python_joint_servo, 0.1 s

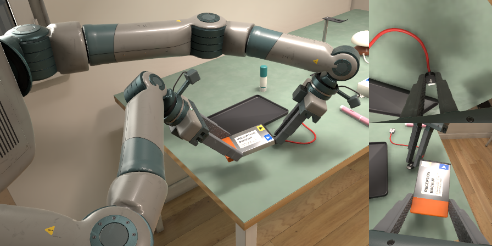R joints 72 -14 -85 101 -149 90 73, 521 314 100, 58 39 -72, 56 -83 0, 74. L joints 84 40 -95 47 -80 110 14, 626 472 30, -50 -6 -86, 12 -99 0, 21. Torso joints 635. Camera 685 -316 606, -34 76 -55, 93 34 -10
right.servo_j([1.257, -0.236, -1.480, 1.756, -2.597, 1.578, 1.271])
right.gripper.move(0.074)
left.servo_j([1.467, 0.704, -1.653, 0.823, -1.402, 1.915, 0.251])
left.gripper.move(0.021)
torso.move(0.635)

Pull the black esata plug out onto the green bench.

right.servo_j([1.257, -0.236, -1.481, 1.759, -2.600, 1.578, 1.273])
right.gripper.move(0.064)
left.servo_j([1.451, 0.703, -1.653, 0.822, -1.409, 1.895, 0.239])
left.gripper.move(0.000)
